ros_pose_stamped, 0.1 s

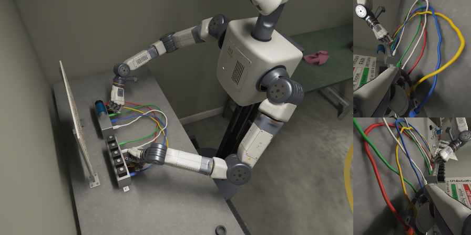R 611 -283 37, 57 -6 -82, -5 99 -10, 3, tips 18 33 107, 19 57 108, 7 45 63, -10 44 56, -22 42 51. L 602 82 36, 47 10 -88, -1 99 10, 3, tips 17 -34 107, 20 -58 108, 6 -46 62, -10 -43 55, -22 -42 50. Base. Camera 716 612 1026, -32 -56 -76, -91 40 9
right_pose: {position: {x: 0.6110, y: -0.2835, z: 0.0370}, orientation: {x: -0.040, y: 0.953, z: -0.042, w: 0.297}}
right_gripper: {position: 0.0029}
right_thumb: {thumb_x: 0.0183, thumb_y: 0.0334, thumb_z: 0.1067}
right_index: {index_x: 0.0194, index_y: 0.0572, index_z: 0.1083}
right_middle: {middle_x: 0.0067, middle_y: 0.0454, middle_z: 0.0626}
right_ring: {ring_x: -0.0102, ring_y: 0.0435, ring_z: 0.0561}
right_little: {little_x: -0.0220, little_y: 0.0420, little_z: 0.0506}
left_pose: {position: {x: 0.6018, y: 0.0818, z: 0.0364}, orientation: {x: 0.007, y: 0.969, z: 0.051, w: 0.241}}
left_gripper: {position: 0.0029}
left_thumb: {thumb_x: 0.0174, thumb_y: -0.0340, thumb_z: 0.1066}
left_index: {index_x: 0.0199, index_y: -0.0582, index_z: 0.1080}
left_middle: {middle_x: 0.0064, middle_y: -0.0455, middle_z: 0.0620}
left_ring: {ring_x: -0.0100, ring_y: -0.0433, ring_z: 0.0550}
left_little: {little_x: -0.0221, little_y: -0.0424, little_z: 0.0501}
base: {forward: 0.0000, left: 0.0000, turn_left: 0.000}

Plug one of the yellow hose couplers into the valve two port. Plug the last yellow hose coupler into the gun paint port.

right_pose: {position: {x: 0.6152, y: -0.2828, z: 0.0362}, orientation: {x: -0.041, y: 0.954, z: -0.042, w: 0.293}}
right_gripper: {position: 0.0000}
right_thumb: {thumb_x: 0.0183, thumb_y: 0.0427, thumb_z: 0.1022}
right_index: {index_x: 0.0204, index_y: 0.0477, index_z: 0.1036}
right_middle: {middle_x: 0.0067, middle_y: 0.0454, middle_z: 0.0619}
right_ring: {ring_x: -0.0103, ring_y: 0.0436, ring_z: 0.0562}
right_little: {little_x: -0.0216, little_y: 0.0420, little_z: 0.0505}
left_pose: {position: {x: 0.6057, y: 0.0817, z: 0.0363}, orientation: {x: 0.007, y: 0.969, z: 0.052, w: 0.240}}
left_gripper: {position: 0.0000}
left_thumb: {thumb_x: 0.0185, thumb_y: -0.0445, thumb_z: 0.1011}
left_index: {index_x: 0.0199, index_y: -0.0487, index_z: 0.1024}
left_middle: {middle_x: 0.0064, middle_y: -0.0451, middle_z: 0.0623}
left_ring: {ring_x: -0.0100, ring_y: -0.0433, ring_z: 0.0560}
left_little: {little_x: -0.0217, little_y: -0.0424, little_z: 0.0501}
